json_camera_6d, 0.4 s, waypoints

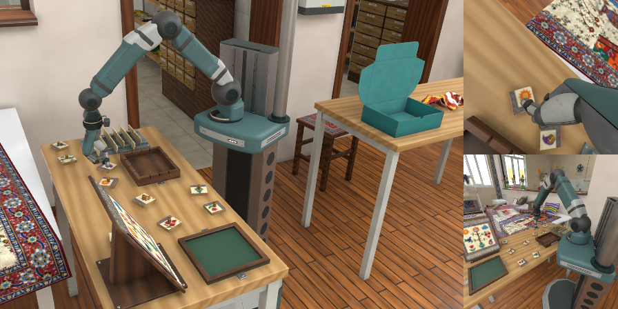R -449 23 1622, 50 61 62, -74 67 -6, 0, tips 51 52 114, 20 43 117, 5 41 112. Base. Camera 864, 5 -89 -46
{"arm": {"position": [-0.449, 0.023, 1.622], "rotation": [0.451, 0.429, -0.783, -0.740, 0.670, -0.059], "gripper": 0.000, "thumb": [0.051, 0.052, 0.114], "index": [0.020, 0.043, 0.117], "middle": [0.005, 0.041, 0.112]}, "base": [0.000, 0.000, 0.000]}

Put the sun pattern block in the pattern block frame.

{"arm": {"position": [-0.449, 0.041, 1.620], "rotation": [0.450, 0.429, -0.783, -0.740, 0.670, -0.059], "gripper": 0.000, "thumb": [0.051, 0.052, 0.114], "index": [0.020, 0.043, 0.117], "middle": [0.005, 0.041, 0.112]}, "base": [0.001, 0.000, 0.000]}
